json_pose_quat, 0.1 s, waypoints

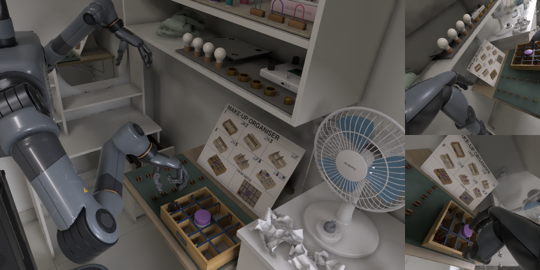R 428 -164 971, 2 -25 -97, 100 -4 3, 41, tips 17 18 123, 26 76 125, 6 76 125, -13 40 66. L 430 302 1213, 0 0 -100, -92 39 0, 96, tips 17 13 122, 29 -106 123, 6 -107 125, -18 -107 121. Base. Camera 178 -911 1669, 36 76 -54, 92 -39 6
{"right": {"position": [0.428, -0.164, 0.971], "rotation": [0.099, 0.718, 0.685, -0.079], "gripper": 0.041, "thumb": [0.017, 0.018, 0.123], "index": [0.026, 0.076, 0.125], "middle": [0.006, 0.076, 0.125], "ring": [-0.013, 0.040, 0.066]}, "left": {"position": [0.430, 0.302, 1.213], "rotation": [0.002, 0.553, -0.833, 0.000], "gripper": 0.096, "thumb": [0.017, 0.013, 0.122], "index": [0.029, -0.106, 0.123], "middle": [0.006, -0.107, 0.125], "ring": [-0.018, -0.107, 0.121]}, "base": [0.000, 0.000, 0.000]}

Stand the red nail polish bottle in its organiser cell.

{"right": {"position": [0.404, -0.200, 0.992], "rotation": [0.100, 0.718, 0.684, -0.081], "gripper": 0.042, "thumb": [0.017, 0.017, 0.124], "ring": [-0.013, 0.040, 0.065]}, "left": {"rotation": [0.002, 0.558, -0.830, 0.001]}, "base": [0.000, 0.000, -0.001]}
